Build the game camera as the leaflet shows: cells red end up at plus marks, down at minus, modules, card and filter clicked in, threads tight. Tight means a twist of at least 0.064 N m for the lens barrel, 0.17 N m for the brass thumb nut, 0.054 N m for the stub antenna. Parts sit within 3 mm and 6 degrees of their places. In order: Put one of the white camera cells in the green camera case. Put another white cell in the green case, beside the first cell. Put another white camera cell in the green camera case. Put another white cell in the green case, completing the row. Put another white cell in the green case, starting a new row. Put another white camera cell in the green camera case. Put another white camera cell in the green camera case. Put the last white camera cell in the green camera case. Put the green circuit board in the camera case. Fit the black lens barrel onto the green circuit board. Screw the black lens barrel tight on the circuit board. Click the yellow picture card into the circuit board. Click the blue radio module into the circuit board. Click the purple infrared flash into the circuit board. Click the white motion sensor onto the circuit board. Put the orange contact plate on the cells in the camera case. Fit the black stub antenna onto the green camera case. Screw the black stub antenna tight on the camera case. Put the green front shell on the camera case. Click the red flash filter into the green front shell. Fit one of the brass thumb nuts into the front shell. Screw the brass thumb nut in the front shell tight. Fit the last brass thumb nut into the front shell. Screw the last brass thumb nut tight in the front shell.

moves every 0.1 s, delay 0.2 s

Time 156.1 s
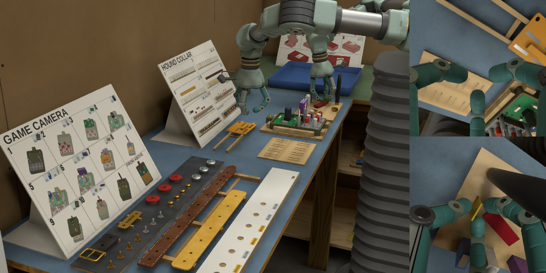C522 R619653725519598492459500409016t500484647i514508647m486508647e668570757 L535634630500600500441500581027t500522633i518490632m482489633e560547570

Rt500505500i495497500m505497500
Rt500505500i495497500m505497500
Rt500500499i494497499m501499499
Rt500504498i495497497m505497497
Rt500509495i490493493m510493493
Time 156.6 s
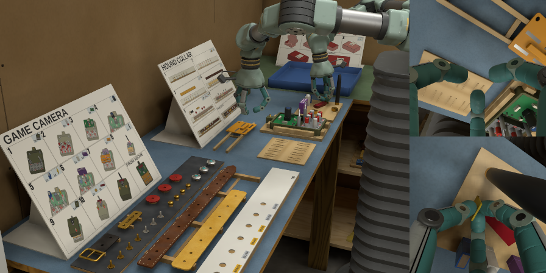C522 R619653725519598492459500409004t500490647i508505648m492505648e668570757 L535634630500600500441500581027t500522633i518490632m482489633e560547569

Rt500514493i486491489m516490489
Rt500514493i485490489m516490489
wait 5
R500497499
R500488498
R498478495
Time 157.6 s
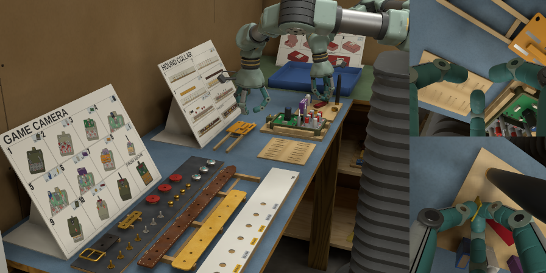C522 R619653725519598492459500409000t500491646i505504646m494504646e668570757 L535634630500600500441500581027t500522633i518490632m482489633e560547570

R491471487
R482470476
R470473462
R461478451
R456483444
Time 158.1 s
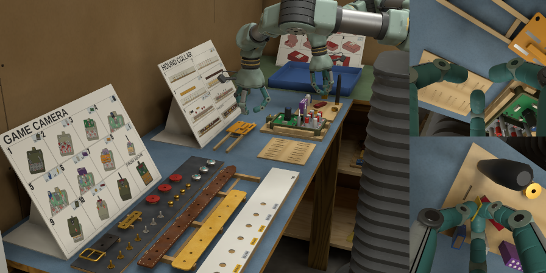C522 R617646723519598492459500409000t500491646i505504646m494504646e666566756 L535634630500600500441500581027t500522633i518490632m482489633e560547569

R455486442
R455487442
R455488442
R455489443
R456492444
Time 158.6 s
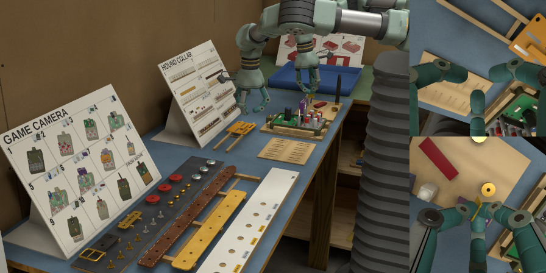C522 R597638699520598492459501409000t500491646i505504646m494504646e641565745 L534635630500600500441500581027t500522633i518490632m482489633e560547570

R461500450
R468508458
R480516473
R490518487
R498514497
